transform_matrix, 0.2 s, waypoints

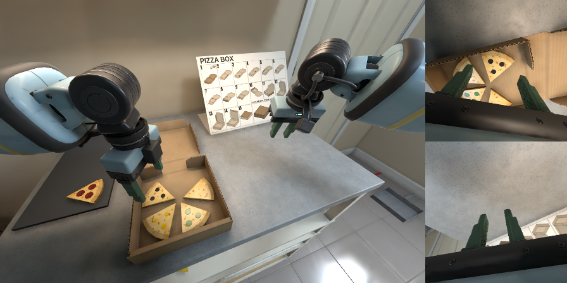R 593 -182 103, 31 1 -95, -1 100 1, 30. L 428 163 75, 0 0 -100, 99 -11 0, 80. Base. Head 3 39. Camera 224 4 362, 78 4 -63, 5 -100 0
right matrix: -0.952 -0.008 0.307 0.593 -0.005 1.000 0.010 -0.182 -0.307 0.008 -0.952 0.103; gripper: 0.030
left matrix: 0.110 0.994 0.002 0.428 0.994 -0.110 -0.002 0.163 -0.001 0.002 -1.000 0.075; gripper: 0.080
base: 0.000 0.000 0.000
head: 0.048 0.681

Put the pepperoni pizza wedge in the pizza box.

right matrix: -0.952 -0.008 0.307 0.593 -0.005 1.000 0.010 -0.182 -0.308 0.008 -0.952 0.103
left matrix: 0.014 1.000 0.002 0.428 1.000 -0.014 -0.002 0.202 -0.001 0.002 -1.000 0.090; gripper: 0.083
head: 0.047 0.679
